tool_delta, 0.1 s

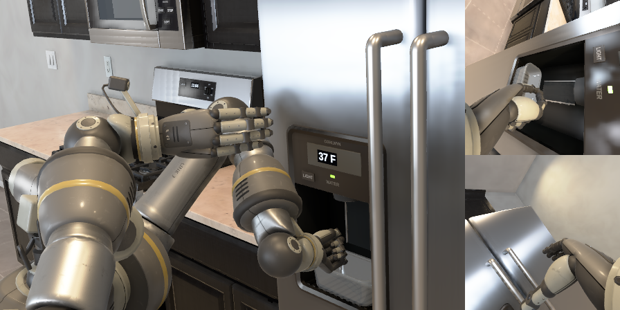R -8 204 904, 72 13 68, 69 -17 -70, 81, tips 13 -10 103, 18 89 104, 3 90 105, -11 90 102, -24 88 86. L 178 492 1147, 91 -16 39, 16 -72 -68, 0, tips 27 -66 79, 24 -93 102, 4 -34 53, -8 -32 50, -18 -32 46. Camera 1693, -2 27 96, 100 8 0

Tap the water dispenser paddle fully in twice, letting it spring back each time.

R500500500 L499498503500501500500t500500500i500500500m500500500r500500500l500500500
